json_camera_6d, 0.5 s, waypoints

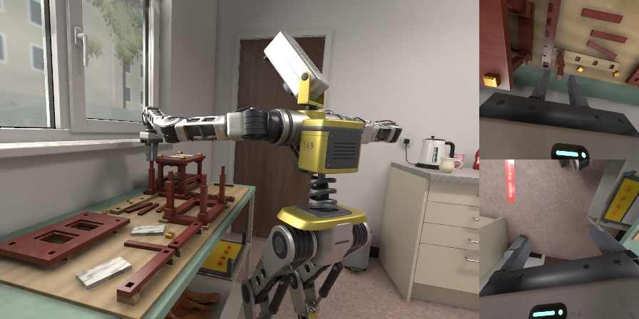R 452 -20 1216, -5 99 13, -98 -2 -22, 110. L -414 -6 1071, -6 99 13, -25 11 -96, 34. Base. Camera 357, 5 -99 -13
{"right": {"position": [0.452, -0.020, 1.216], "rotation": [0.214, 0.136, -0.967, -0.975, -0.024, -0.219], "gripper": 0.110}, "left": {"position": [-0.414, -0.006, 1.071], "rotation": [0.967, 0.087, -0.237, -0.246, 0.111, -0.963], "gripper": 0.034}, "base": [0.000, 0.000, 0.000]}

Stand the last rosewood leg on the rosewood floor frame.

{"right": {"position": [0.452, -0.020, 1.216], "rotation": [0.214, 0.136, -0.967, -0.975, -0.024, -0.219], "gripper": 0.110}, "left": {"position": [-0.418, 0.064, 1.079], "rotation": [0.968, 0.087, -0.237, -0.246, 0.110, -0.963], "gripper": 0.034}, "base": [0.000, 0.000, 0.000]}
